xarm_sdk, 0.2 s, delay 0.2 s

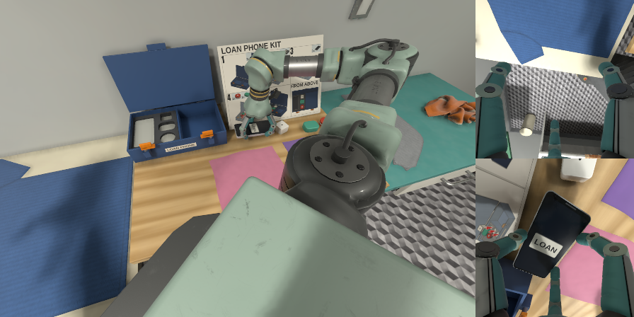R 299 -525 56, 1 -1 -100, -71 71 -2, 83, tips 0 -56 146, 39 24 146, -40 24 146. L 519 364 323, 0 0 -100, 0 -100 0, 142, tips 0 82 147, 71 -41 147, -71 -41 147. Base. Head -56 52. Camera 67 -64 547, 34 -51 -79, -83 -56 0
right.set_servo_cartesian([299.1, -525.1, 56.0, -179.1, -0.1, -135.1])
right.set_gripper_position(496)
right.move_thumb(0.0, -56.3, 146.5)
right.move_index(38.9, 24.0, 146.1)
right.move_middle(-39.8, 24.0, 146.1)
left.set_servo_cartesian([519.4, 363.6, 323.4, -179.9, 0.1, 0.0])
left.set_gripper_position(850)
left.move_thumb(0.0, 82.0, 146.6)
left.move_index(71.1, -41.0, 146.5)
left.move_middle(-71.1, -41.0, 146.5)
base.move(0.0, 0.0, 0.0)
head.move(-55.9, 52.3)

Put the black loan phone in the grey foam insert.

right.set_servo_cartesian([345.4, -491.3, 128.1, -178.6, 0.0, -146.7])
right.set_gripper_position(406)
right.move_thumb(0.0, -36.7, 144.7)
right.move_index(33.0, 8.6, 144.1)
right.move_middle(-34.9, 10.6, 145.1)
left.set_servo_cartesian([518.4, 364.7, 323.4, -180.0, 0.1, 0.0])
base.move(0.1, 0.1, 0.0)
